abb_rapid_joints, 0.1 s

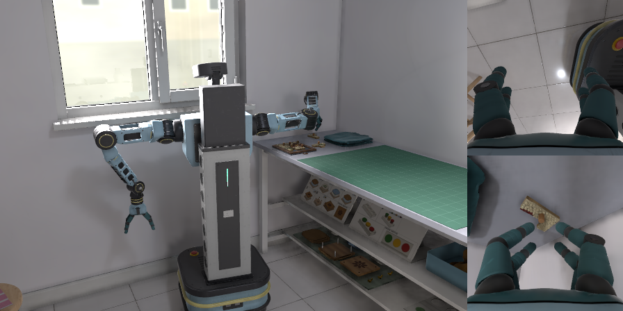R joints 55 87 -37 65 -103 81 100, 448 -702 818, 36 -23 -91, 55 83 1, 31, tips 19 -23 131, 19 23 131, -19 23 131, -19 -23 131. L joints 55 103 -134 127 -157 31 -30, 101 394 458, 0 0 -100, 0 -100 0, 112, tips 19 66 131, 19 -66 131, -19 -66 131, -19 66 131. Torso joints 454. Base. Camera -1837 407 1365, 93 -24 -28, -26 -97 -2
T_ROB_R: MoveAbsJ [55.3,86.7,-37.4,65.4,-103.3,80.7,100.1], vmax, fine, tool0;
T_ROB_R: g_MoveTo 30.5;
T_ROB_R: Set_thumb [18.6,-23.2,131.0];
T_ROB_R: Set_index [18.6,23.5,131.0];
T_ROB_R: Set_middle [-18.6,23.3,131.0];
T_ROB_R: Set_ring [-18.6,-23.2,130.8];
T_ROB_L: MoveAbsJ [55.4,103.3,-134.1,127.1,-156.5,31.5,-29.7], vmax, fine, tool0;
T_ROB_L: g_MoveTo 111.7;
T_ROB_L: Set_thumb [18.6,66.1,131.1];
T_ROB_L: Set_index [18.6,-66.1,131.0];
T_ROB_L: Set_middle [-18.6,-66.1,131.0];
T_ROB_L: Set_ring [-18.6,66.1,131.0];
Set_torso [454.2];
Set_base [0.0,0.0,0.0];

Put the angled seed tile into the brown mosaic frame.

T_ROB_R: MoveAbsJ [54.5,85.2,-37.7,63.2,-105.3,76.2,100.5], vmax, fine, tool0;
T_ROB_R: g_MoveTo 30.7;
T_ROB_R: Set_index [18.6,24.1,130.8];
T_ROB_R: Set_middle [-18.6,22.9,130.9];
T_ROB_R: Set_ring [-18.6,-23.5,130.5];
